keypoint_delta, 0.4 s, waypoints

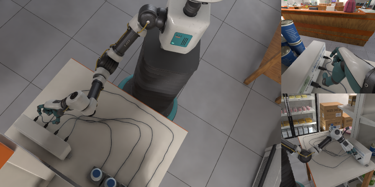R -256 1295 379, -30 82 -49, -85 0 52, 41, tips 15 11 113, 14 91 114, 6 43 74, -10 40 66, -21 39 60. Base. Camera 1399, 14 91 38, 99 -16 0

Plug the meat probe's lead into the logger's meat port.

R541459568477467469485468465t499500500i501492499m500500499r500500500l500500500 B500500500
